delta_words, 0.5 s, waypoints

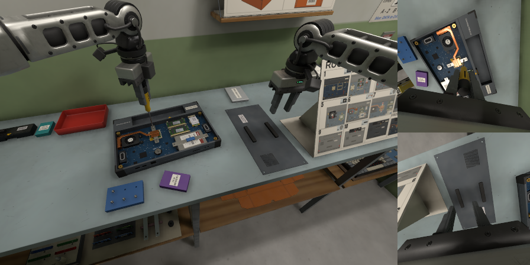R 262 329 420, 0 100 0, -98 0 -20, 40. L -168 298 430, -1 100 0, 23 0 97, 21. Base. Camera 1307, 0 72 69, 100 0 0

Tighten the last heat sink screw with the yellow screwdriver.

R right 0 L down 2 away 1 cw 46 close 21 B500500500
